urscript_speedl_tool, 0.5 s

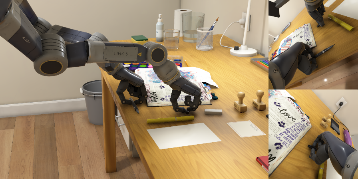R 160 537 1258, 0 100 0, 98 0 20, 2, tips 17 34 107, 19 56 108, 6 45 63, -10 43 56, -22 42 51. L -10 539 1336, 1 100 0, -98 0 -20, 0, tips 19 -35 106, 19 -55 108, 6 -45 62, -10 -43 56, -22 -42 51. Camera 535, 0 34 94, 100 1 0

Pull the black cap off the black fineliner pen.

speedl(in_tool([0.000, 0.000, 0.000, 0.00, 0.00, 0.00]), a=5) # right
rq_move(212) # right
set_thumb([-0.001, -0.018, -0.001]) # right
set_index([-0.003, 0.028, -0.002]) # right
set_middle([0.000, -0.002, 0.012]) # right
set_ring([0.000, -0.006, 0.007]) # right
set_little([0.001, -0.004, 0.005]) # right
speedl(in_tool([0.001, -0.001, 0.001, 0.00, 0.00, 0.00]), a=5) # left
rq_move(213) # left
set_thumb([-0.006, 0.025, 0.004]) # left
set_index([-0.004, -0.028, 0.000]) # left
set_middle([0.000, 0.000, 0.011]) # left
set_ring([0.001, -0.001, 0.008]) # left
set_little([0.001, 0.006, 0.006]) # left
